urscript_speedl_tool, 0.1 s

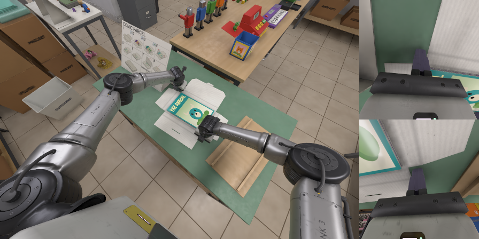R 133 674 204, 1 100 -3, 82 -2 -57, 0. L 7 669 567, 13 95 28, 83 5 -56, 0. Base. Camera 1526, 0 90 43, 100 0 0

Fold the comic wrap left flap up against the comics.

speedl(in_tool([0.015, -0.020, -0.002, 0.00, 0.00, 0.00]), a=5) # right
rq_move(252) # right
speedl(in_tool([-0.021, 0.020, -0.008, 0.00, 0.00, 0.00]), a=5) # left
rq_move(255) # left
set_base([0.000, 0.000, 0.00])
